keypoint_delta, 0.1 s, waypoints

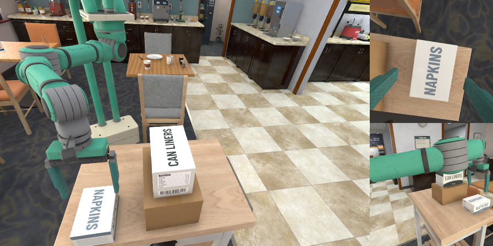R -238 496 324, 2 99 -12, -98 0 -18, 128. Camera 1546, 4 59 81, 100 -7 0

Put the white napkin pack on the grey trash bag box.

R494559501500499493500499493
